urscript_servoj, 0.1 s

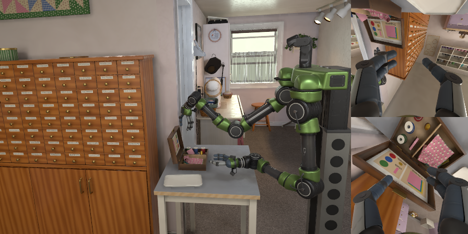R joints 4 46 88 -26 -92 -150, 730 -323 1058, 14 -5 -99, -70 70 -13, 72, tips 0 -45 145, 12 44 146, -12 44 147. L joints -46 -14 114 -86 -66 -11, 515 1 941, 94 -35 0, 35 94 0, 53, tips 0 36 145, 12 -35 147, -12 -35 146. Torso joints 548. Base. Camera 444 1636 1595, 17 -96 -23, -99 -17 -4
servoj([0.0740, 0.8084, 1.5349, -0.4605, -1.6139, -2.6099]) # right
rq_move(109) # right
set_thumb([0.000, -0.045, 0.145]) # right
set_index([0.012, 0.044, 0.146]) # right
set_middle([-0.012, 0.044, 0.147]) # right
servoj([-0.8078, -0.2461, 1.9966, -1.4951, -1.1598, -0.1951]) # left
rq_move(147) # left
set_thumb([0.000, 0.036, 0.145]) # left
set_index([0.012, -0.035, 0.147]) # left
set_middle([-0.012, -0.035, 0.146]) # left
set_torso([0.548])
set_base([0.000, 0.000, 0.0000])

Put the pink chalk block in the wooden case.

servoj([0.0799, 0.9212, 1.3154, -0.3377, -1.3906, -2.7556]) # right
rq_move(108) # right
set_index([0.012, 0.045, 0.146]) # right
rq_move(145) # left
set_middle([-0.012, -0.035, 0.147]) # left
set_base([0.000, 0.000, -0.0001])
